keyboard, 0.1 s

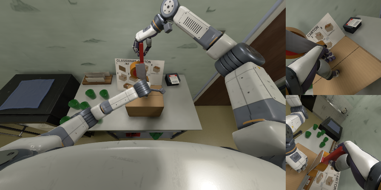R -5 325 487, -8 100 0, -100 -8 0, 16, tips 17 34 123, 23 64 125, 6 67 126, -12 55 120, -28 61 109. L 29 570 378, 1 100 0, -15 0 -99, 40, tips 15 -18 124, 21 -72 125, 4 -73 125, -12 -76 122, -27 -78 109. Base. Head 0 57. Camera 777, 0 84 54, 100 0 0

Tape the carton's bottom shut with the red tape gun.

R> a24 w1 x15 L> z3
